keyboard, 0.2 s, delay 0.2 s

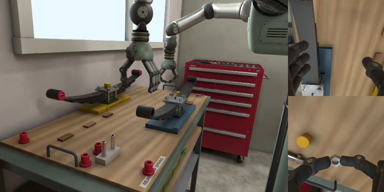R 156 251 1273, 0 100 0, -99 0 -13, 13, tips 0 -17 129, 23 92 138, 0 13 130, -23 82 143. L -12 153 718, 0 100 -1, -91 1 41, 93, tips 0 56 145, 23 -54 147, 0 -54 147, -23 -54 147. Base. Camera 343, 1 26 97, 100 -5 0

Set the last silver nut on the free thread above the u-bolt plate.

R> d1 r5 s30 q14 x13
